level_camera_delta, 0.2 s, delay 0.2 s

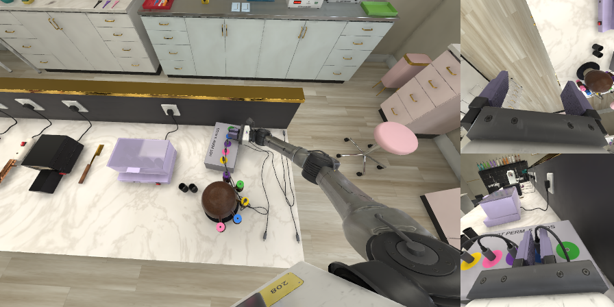R 2 701 468, -98 5 19, 19 0 98, 13. L -484 341 -142, 0 100 0, 63 0 78, 94. Base. Head -26 64. Camera 820, 0 90 44, 100 0 0

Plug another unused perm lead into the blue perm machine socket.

R501513498500500499487 L500500499 B500500500
